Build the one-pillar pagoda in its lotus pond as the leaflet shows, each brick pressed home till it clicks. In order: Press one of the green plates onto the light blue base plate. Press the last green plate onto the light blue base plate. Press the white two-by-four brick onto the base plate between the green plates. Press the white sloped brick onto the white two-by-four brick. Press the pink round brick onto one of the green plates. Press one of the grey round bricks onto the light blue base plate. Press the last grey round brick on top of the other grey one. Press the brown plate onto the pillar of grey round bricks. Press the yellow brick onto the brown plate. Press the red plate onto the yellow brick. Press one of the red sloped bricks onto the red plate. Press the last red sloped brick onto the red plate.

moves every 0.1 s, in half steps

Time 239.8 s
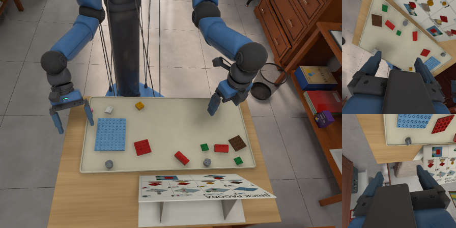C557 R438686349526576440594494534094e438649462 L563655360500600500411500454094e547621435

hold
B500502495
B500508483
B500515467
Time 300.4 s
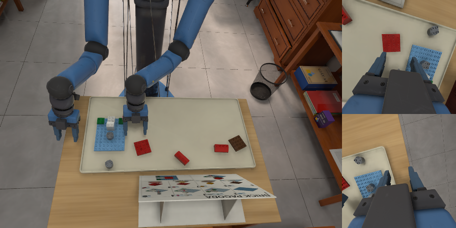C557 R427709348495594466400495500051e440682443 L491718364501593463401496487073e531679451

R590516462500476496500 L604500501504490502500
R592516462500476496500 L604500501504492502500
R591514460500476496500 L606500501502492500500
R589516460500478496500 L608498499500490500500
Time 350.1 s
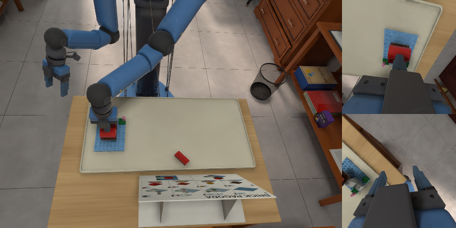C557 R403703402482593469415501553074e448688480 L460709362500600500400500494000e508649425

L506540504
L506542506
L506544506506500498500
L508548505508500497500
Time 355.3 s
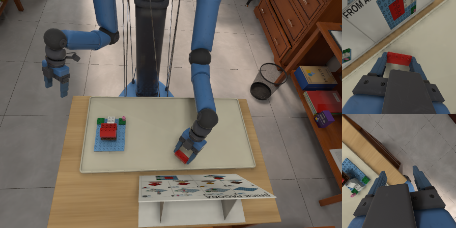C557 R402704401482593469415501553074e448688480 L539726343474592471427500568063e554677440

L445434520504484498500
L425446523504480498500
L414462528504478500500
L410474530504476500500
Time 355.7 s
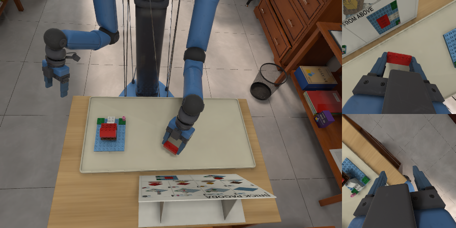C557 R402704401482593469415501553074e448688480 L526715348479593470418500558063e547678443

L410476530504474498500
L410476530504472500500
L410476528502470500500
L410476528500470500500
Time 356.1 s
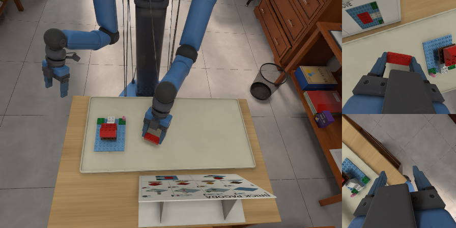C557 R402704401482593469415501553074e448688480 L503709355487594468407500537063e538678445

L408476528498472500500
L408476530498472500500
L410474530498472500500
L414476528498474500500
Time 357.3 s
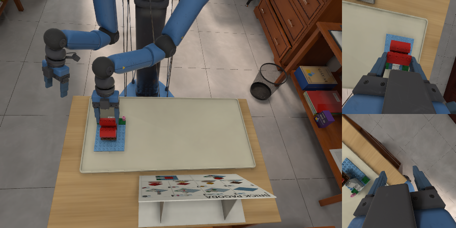C557 R402704401482593469415501553074e448688480 L460706369502592461400500495063e515670446

L498532502
L500518502
hold
hold
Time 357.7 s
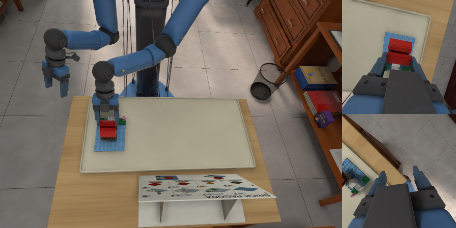C557 R402704401482593469415501553074e448688480 L460711369502592461400500494063e515670447

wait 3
L500500500
hold
hold
L502500494
L503502490
hold
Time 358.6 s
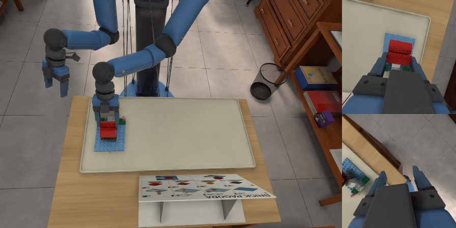C557 R402704401482593469415501553074e448688480 L460711368502592461400500494063e515670446

L500504498500500498500
L500506500
L500506502
L500510500
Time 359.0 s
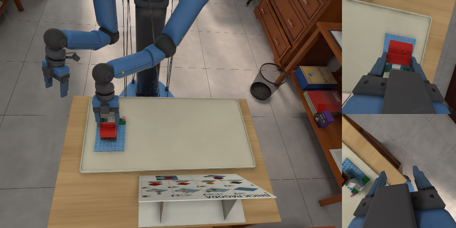C557 R402704401482593469415501553074e448688480 L460712368503592461400501494063e515670446

L502514500
L504524498504500500500
L508534497508500499500
L508534497
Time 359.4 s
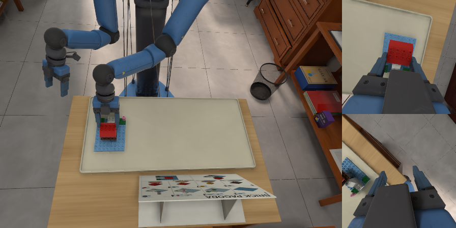C557 R402703402482593469415501553074e448688480 L460713368502592462400500494063e515669445

hold
hold
hold
hold
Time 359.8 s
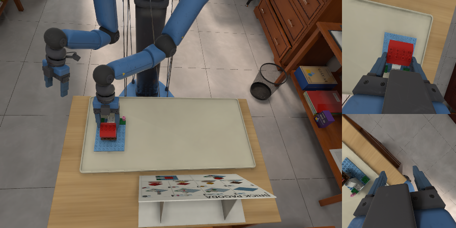C557 R402704402482593469415501553074e448688480 L460714368502593463400500494063e515669445

L504510500500500498500
L500498500496500498510
L498494500
hold
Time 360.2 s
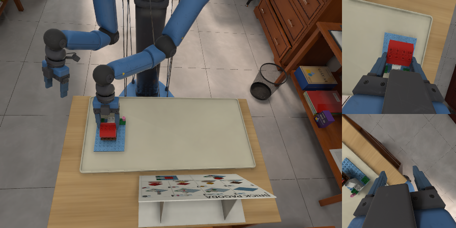C557 R402704401482593469415501553074e448688479 L460714368503592461400501494067e515670446

hold
L500494504
L502476504
L509456509502500502500
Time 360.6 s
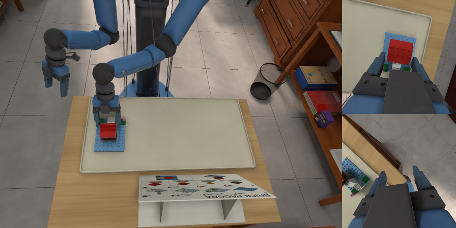C557 R402704401482593469415501553074e448688480 L460711368503592461400501494073e515670446

L526452534505502510500
L544458559507502518521
L553470573509504521500
L555480576511504519500
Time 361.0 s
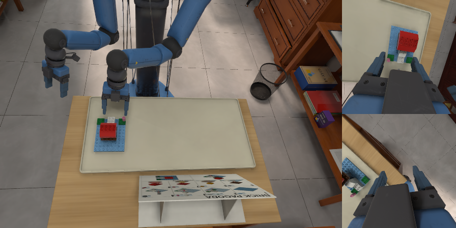C557 R402704401482593469415501553074e448688480 L468702379491593466401489496073e524677453

L557488576511504517500
L555490572511502515500
L544494559507502512500
L531496544504502506500
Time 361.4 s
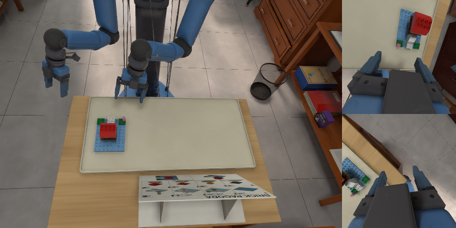C557 R402704401482593469415501553074e448688480 L479699394480594472402479497094e537684464

L516498523
L506500506
hold
hold
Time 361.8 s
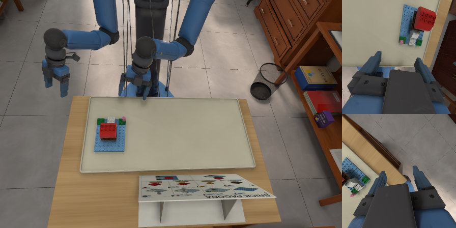C557 R402704401482593469415501553074e448688480 L482699398479594473403477498094e538685466

hold
hold
hold
hold
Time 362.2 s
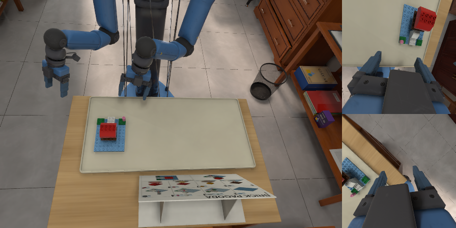C557 R402704401482593469415501553074e448688480 L482699398479594473403477498094e538685466

hold
hold
hold
hold
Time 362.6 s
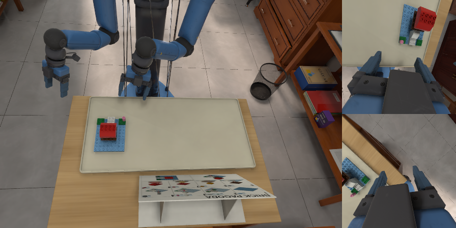C557 R402704401482593469415501553074e448688480 L482699398479594473403477498094e538685466

done
